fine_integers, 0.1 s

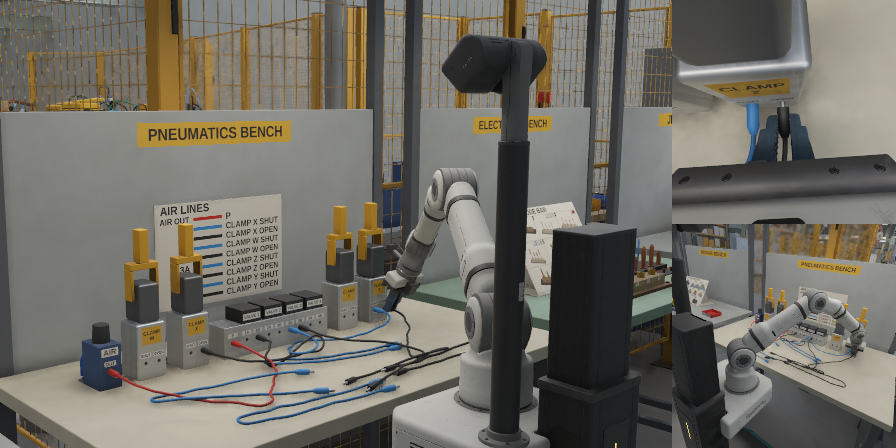R 716 -359 48, 49 1 -87, 4 -100 0, 12. Base. Camera -955 1321 633, 74 -65 -15, -66 -75 0
71557,-35886,4815,-30339,-557,-7953,1245,0,0,0

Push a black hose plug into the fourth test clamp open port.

72262,-35961,4793,-30327,-550,-7998,0,18,0,0
